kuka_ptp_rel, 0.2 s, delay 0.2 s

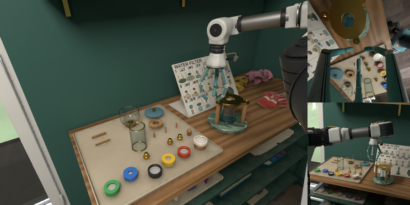R joints 71 124 -81 101 -81 80 74, 188 -653 177, 0 0 -100, 13 99 0, 42, tips 0 -27 199, 23 13 199, -25 14 199. Torso joints 390. Base. Camera 197 157 575, 28 -84 -47, -95 -29 -6

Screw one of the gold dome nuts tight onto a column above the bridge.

PTP_REL {A1 -0.48, A2 -2.29, A3 0.21, A4 1.05, A5 -0.80, A6 -0.52, A7 -2.87}
GRIP(33.6)
SET_thumb({thumb_x 0.0, thumb_y -5.9, thumb_z 2.3})
SET_index({index_x 7.3, index_y 4.0, index_z 2.8})
SET_middle({middle_x -5.7, middle_y 3.6, middle_z 2.3})
